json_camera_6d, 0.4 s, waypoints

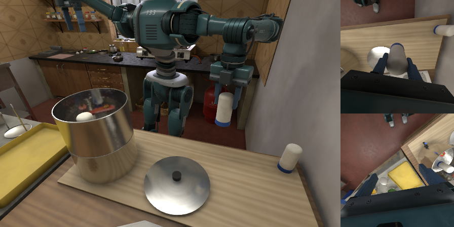R -394 -359 709, 2 85 53, 74 34 -57, 110. L 181 -36 548, 3 85 53, 80 29 -52, 48. Base. Camera 542, -2 -85 -53
{"right": {"position": [-0.394, -0.359, 0.709], "rotation": [0.668, -0.409, 0.621, 0.744, 0.344, -0.573], "gripper": 0.110}, "left": {"position": [0.181, -0.036, 0.548], "rotation": [0.599, -0.437, 0.671, 0.800, 0.294, -0.522], "gripper": 0.048}, "base": [0.000, 0.000, 0.000]}

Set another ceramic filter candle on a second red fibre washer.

{"right": {"position": [-0.395, -0.359, 0.709], "rotation": [0.668, -0.409, 0.621, 0.744, 0.343, -0.574], "gripper": 0.110}, "left": {"position": [0.071, -0.078, 0.531], "rotation": [0.085, -0.527, 0.846, 0.996, 0.026, -0.084], "gripper": 0.035}, "base": [0.000, 0.000, 0.000]}
